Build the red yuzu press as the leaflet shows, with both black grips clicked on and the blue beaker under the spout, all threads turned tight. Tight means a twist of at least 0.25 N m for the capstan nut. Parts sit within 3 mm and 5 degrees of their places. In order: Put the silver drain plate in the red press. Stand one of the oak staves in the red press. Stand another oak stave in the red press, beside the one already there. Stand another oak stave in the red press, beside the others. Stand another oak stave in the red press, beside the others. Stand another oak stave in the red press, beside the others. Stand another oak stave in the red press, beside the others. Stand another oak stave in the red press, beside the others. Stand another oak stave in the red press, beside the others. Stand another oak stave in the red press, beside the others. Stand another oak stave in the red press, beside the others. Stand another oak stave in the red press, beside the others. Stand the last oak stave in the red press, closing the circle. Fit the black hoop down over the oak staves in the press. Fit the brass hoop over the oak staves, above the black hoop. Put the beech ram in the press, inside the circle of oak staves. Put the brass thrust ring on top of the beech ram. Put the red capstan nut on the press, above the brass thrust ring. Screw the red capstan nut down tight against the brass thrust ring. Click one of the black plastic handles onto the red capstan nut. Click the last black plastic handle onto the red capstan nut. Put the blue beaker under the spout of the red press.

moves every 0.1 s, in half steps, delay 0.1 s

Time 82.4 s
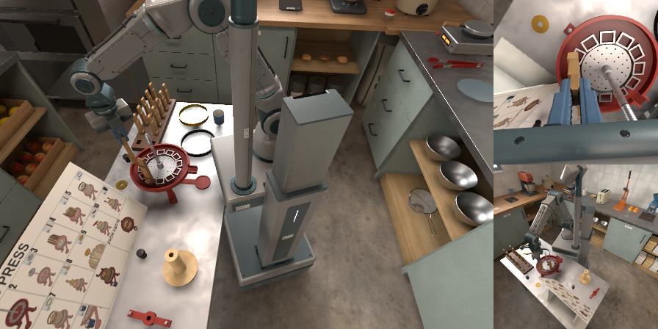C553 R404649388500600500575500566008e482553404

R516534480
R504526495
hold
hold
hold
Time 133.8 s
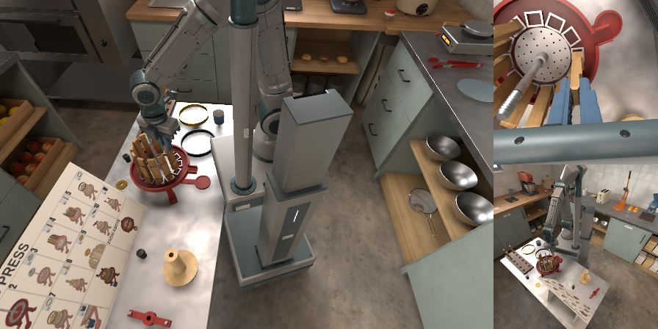C553 R436655387500600500594500467008e505545408

R500532500
R498536499
R500530500
R502516501
R500506500
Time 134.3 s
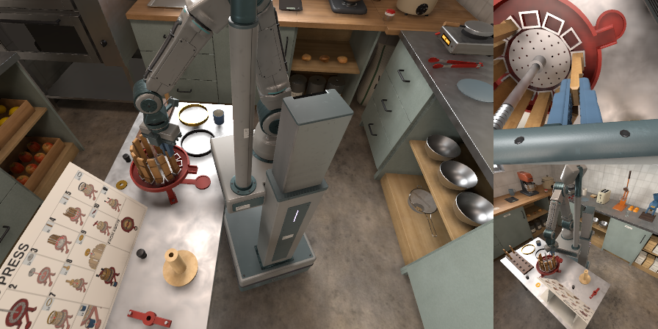C553 R436662387500600500594500467008e500546407

hold
hold
R500502500500502500520
hold
hold
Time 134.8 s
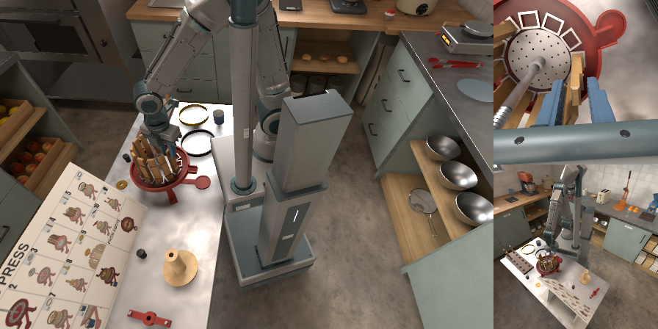C553 R436662387500600500594499466028e500546407

hold
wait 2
R500468500
R498440506500498500500
R489442530
R475466557500496500500
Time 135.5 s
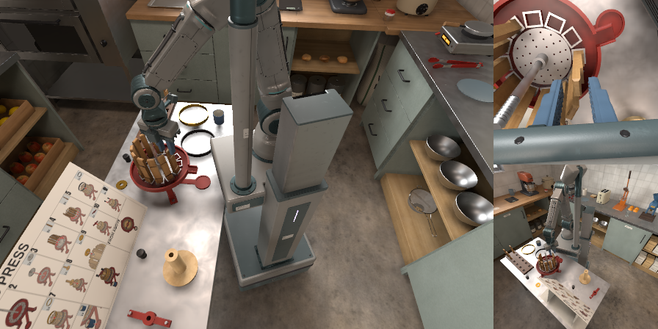C553 R436658387500600500594500466028e504545408

R460490581500494500500
R456504596500494500500
R457512601500492500500
R454512602500492500500
R454512602500494500500
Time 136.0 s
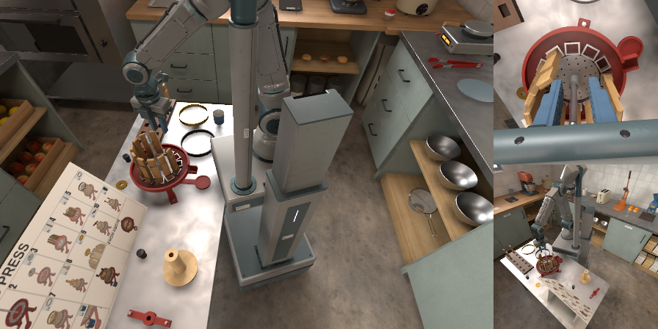C553 R427652406500600499596500471028e500546412

R454512602502494501500
R454514602502492501500e449520525
R452512600500492500500
R454512599500494500500
R455512600502494501500
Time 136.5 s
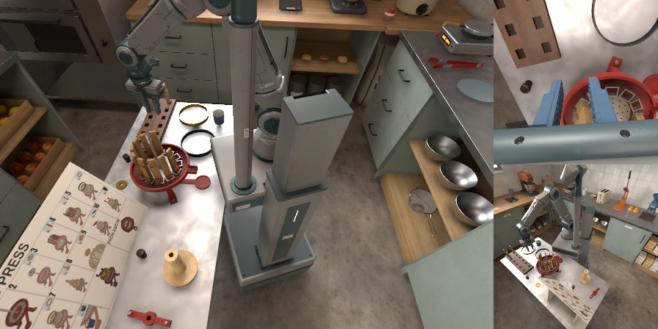C553 R413656435500600499598499478028e486551420

R455512600502492501500
R454512602502492501500
R454514602500494500500
R455514600500494500500
R454512602502492501500
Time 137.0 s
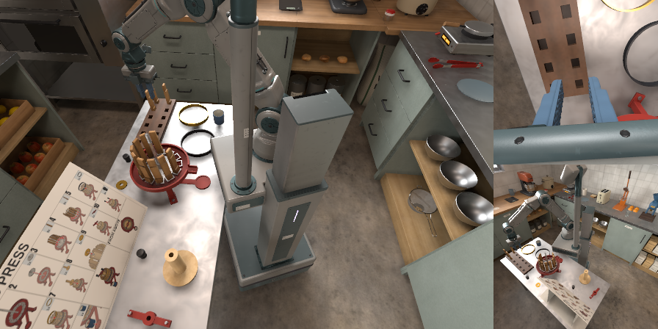C553 R401659460500600499599500484028e472561433

R454514602502492501500
R455524597502494501500
R458538590502494501500
R470564566
R483584540500498500500
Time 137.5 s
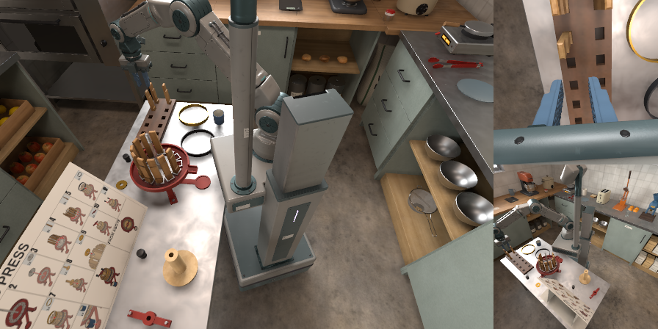C553 R388665488500600499600500491028e460578448

R493578515
R497558503
R501528498
R501510498
hold
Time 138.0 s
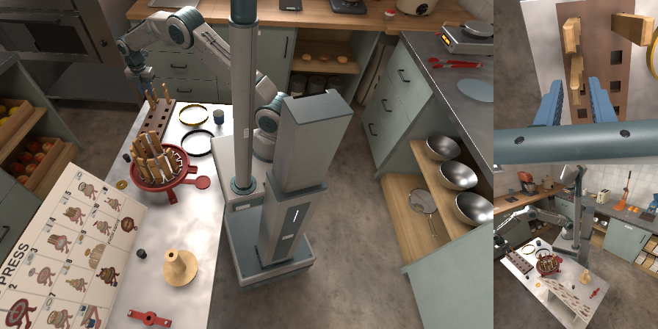C553 R385682494500600499600500492028e455588453

hold
R500498500500500500472
hold
R500500500
hold
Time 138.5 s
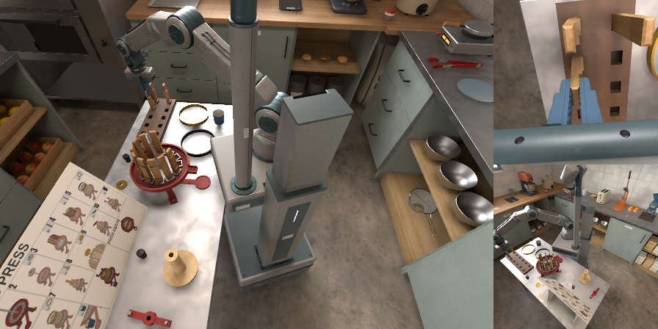C553 R385682494500600499600500492008e455588453

R500496500
R501476498
R505456491500498500500
R519454467500496500500
R533464440500494500500
R543470422500494500500
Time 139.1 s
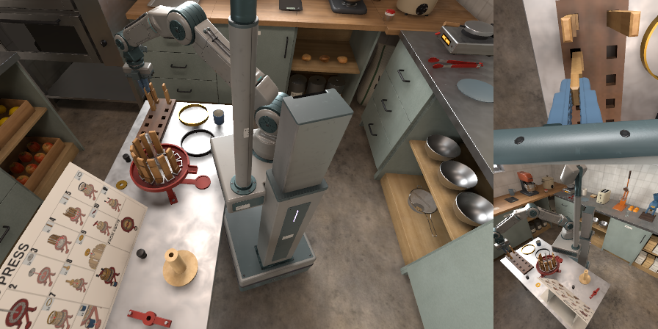C553 R387675491500600499600500493008e458583450

R548472412500492500500
R550472409498492499500
R550470407498492499500
R550470407498494499500
R551472408498492499500
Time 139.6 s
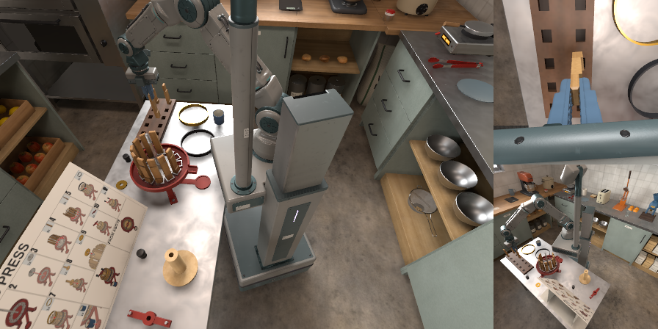C553 R400668468500600500600500500008e469565437

R550472409500492500500
R550472409500492500500
R551472408498492499500
R550472409498492499500
R550472409498494499500
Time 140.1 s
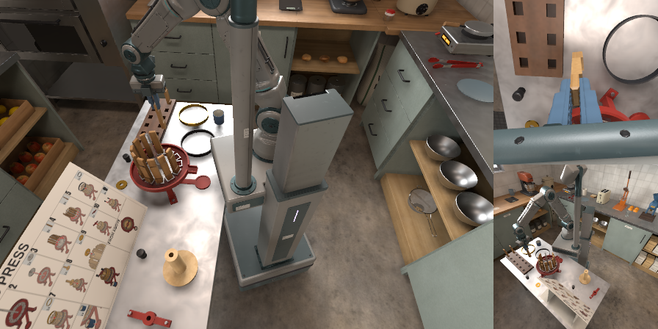C553 R414660443500600500600500507008e484552424

R549472408500492500500
R549472408500492500500
R549472408498492499500
R549474408498492499500
R547476407500492500500
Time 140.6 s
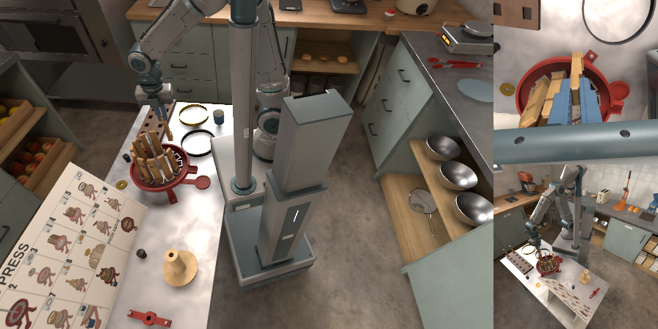C553 R427653419500600500599500514008e501545415

R541484405
R530498409500498497500
R516520439
R504534473
R501526496
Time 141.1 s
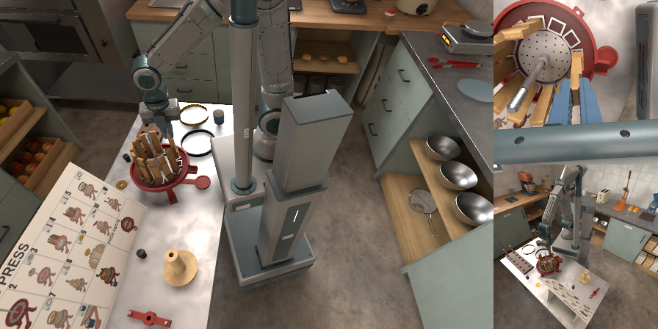C553 R437651396501600500598499518008e508544410

R500508500499500502500
hold
R500500500
R500504500
R500516500
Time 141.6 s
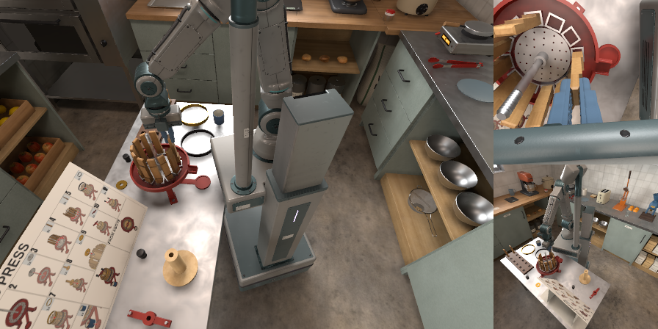C553 R437655395500600500598500518008e506544410

R500530500
R500534500
R500528500
R500516500
R500506500
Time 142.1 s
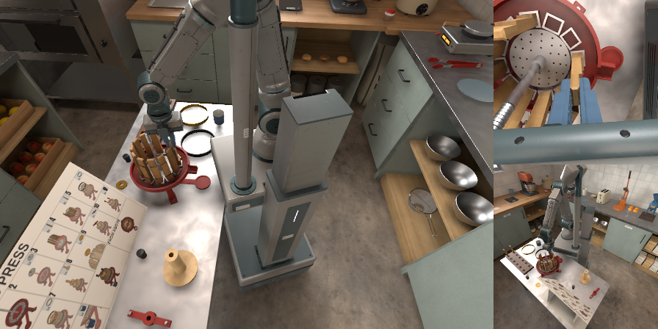C553 R437661395500600500598500518008e502545410

hold
hold
R500502500500500500520
hold
hold
hold
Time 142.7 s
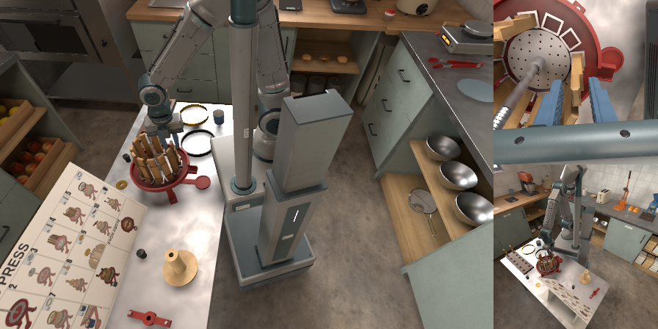C553 R437662395501600500598499518028e501545410

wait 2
R500468500
R498440506
R491446534500502500500
R478474565500504500500
R468502590500506500500
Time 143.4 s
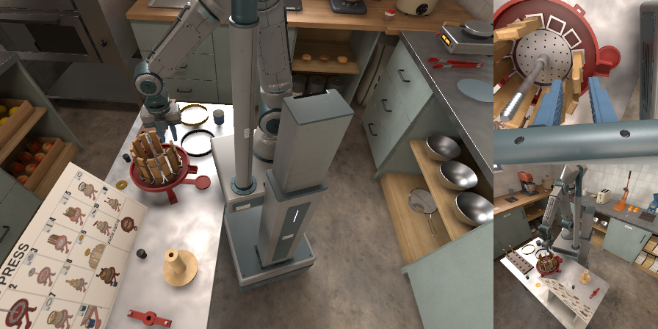C553 R436653398500600500598500518028e507544411

R467518602500508500500
R466526606500508500500
R464526605500508500500
R466526606502508501500
R466524606502508501500
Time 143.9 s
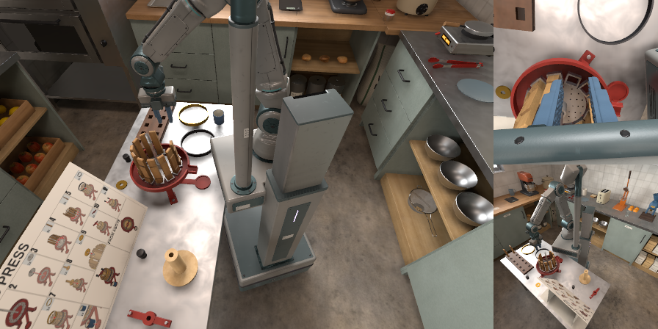C553 R426657424500600499599500511028e497547417

R466524606500508500500
R466526606500508500500
R466526606502508501500
R466526606502508501500e449534541
R464526605502508501500e449540544
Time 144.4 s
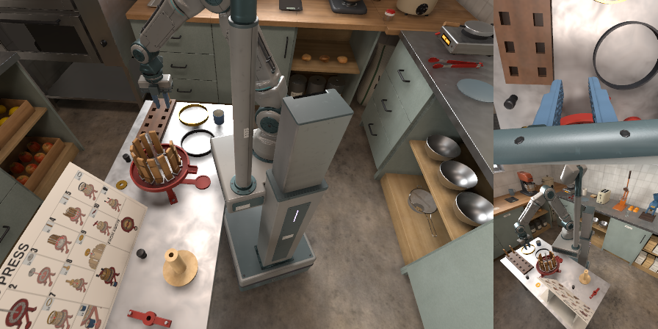C553 R418663450500600499600500504028e484553429

R464526605502508501500
R466524606502508501500
R466524606500508500500
R467526604500508500500
R470526604502508501500
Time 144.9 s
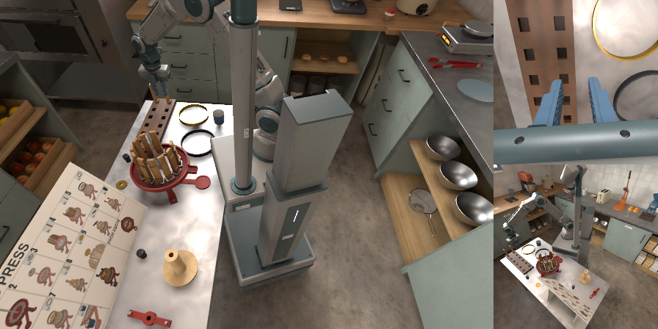C553 R407671481500600499600500496028e471566443

R481522606
R492524599502502501500
R500536564500502500500
R501544524
R500528503
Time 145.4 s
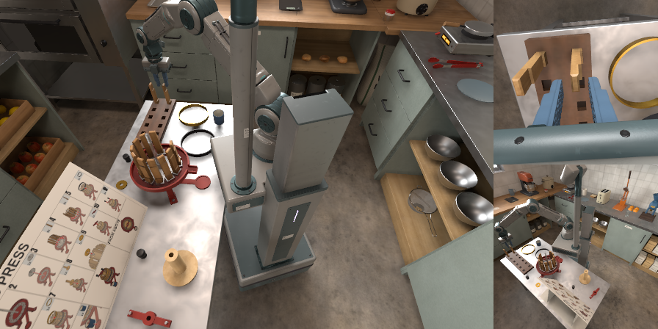C553 R402678506500600499600500492028e464580457

R500510500
hold
R501500498
R501498498500500500472
hold
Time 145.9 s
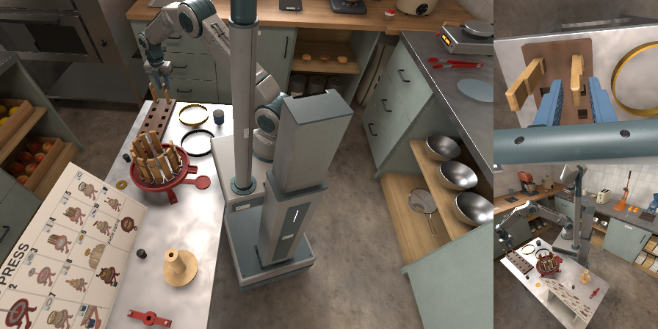C553 R402682506500600499600500492028e463582458

hold
hold
R500496500
R500476497
R503454490500496500500
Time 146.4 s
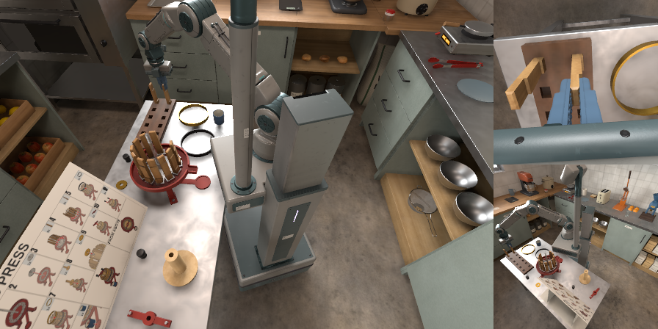C553 R402681506500600499600500492008e464582458

R516454461502490501500
R527466429500482500500
R532472410500476500500
R535472402498474499500
R539474398498472499500
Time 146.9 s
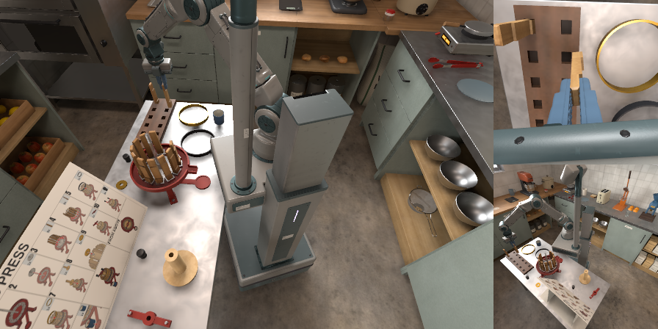C553 R408671491499600500600501506008e470570450

R537474396498472499500
R537474396498474499500
R538472399498474499500
R538472399500472500500
R537474396500472500500
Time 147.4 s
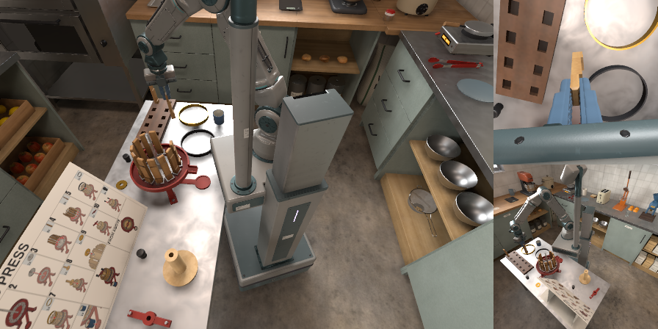C553 R418664463500600500595500531008e483556436

R537474396498474499500
R538474399498474499500
R538474399498472499500
R537474396498472499500
R533476396500476500500
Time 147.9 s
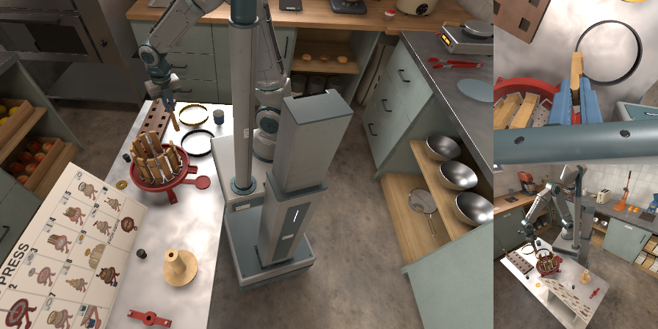C553 R429658436500600500584500554008e497547423

R526480395500480500500
R511488394498486499500
R502494396498494499500
R495500417
R497504443
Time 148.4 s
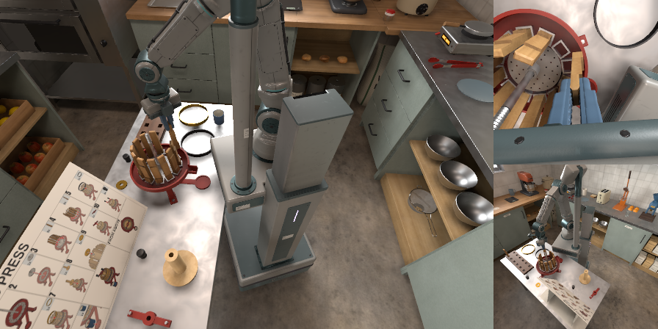C553 R433654408500600500576500565008e505544414

R497504472
hold
hold
hold
hold
R500518500
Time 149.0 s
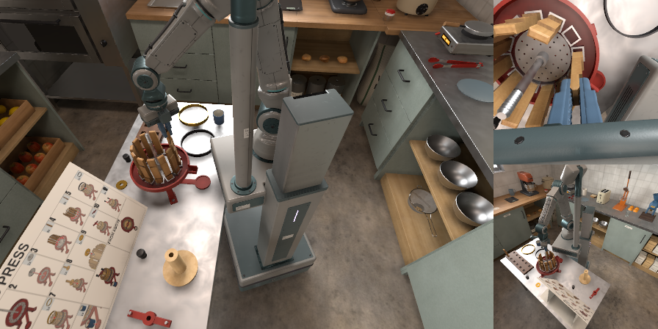C553 R433655403500600499576500565008e504545413

R500534500
R499536502
R500528500
R502516501
R500506500
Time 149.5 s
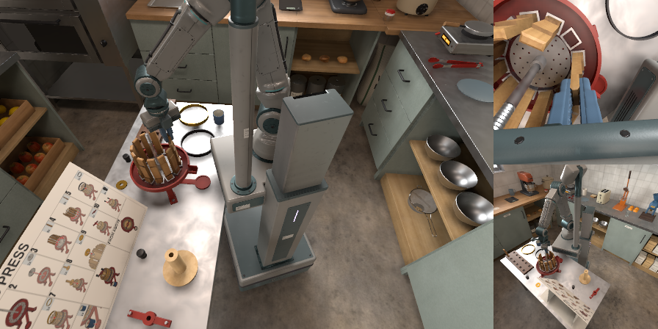C553 R433661403500600499576500565008e499546414

hold
hold
R500502500500500500520
hold
hold
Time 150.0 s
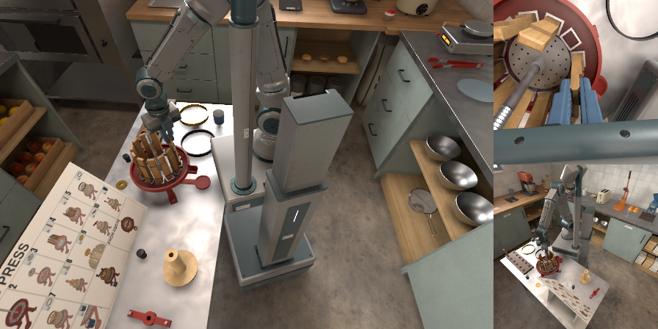C553 R433662403500600500576500565009e499546414

hold
hold
hold
R500468500
R498440506
R485448531500508500500
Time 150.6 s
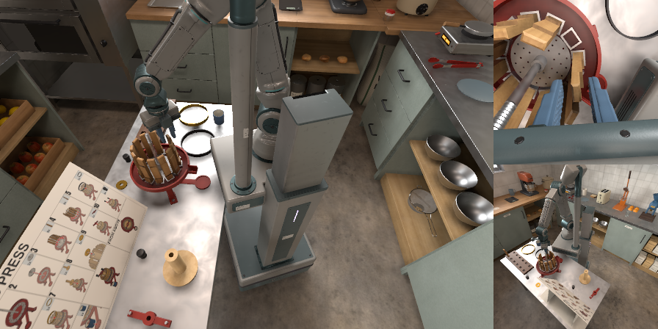C553 R433658403500600500576500565028e500546414

R467476560500516500500
R453504583501522498500
R450520593501524498500
R449526598500526500500
R448528599500526500500
